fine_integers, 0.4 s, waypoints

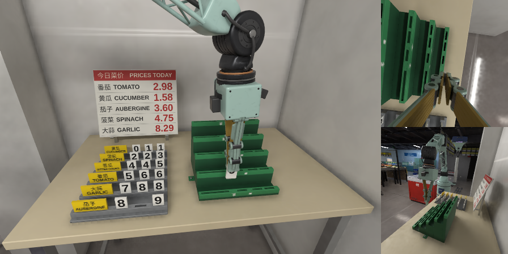R 964 219 133, 8 0 -100, 0 -100 0, 5. Base. Camera 783 -219 456, 11 90 -41, 99 -12 1
96355,21882,13348,31362,-66,1227,460,0,0,0

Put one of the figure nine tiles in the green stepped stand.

109148,22799,10813,31368,-76,1643,0,10,-1,1
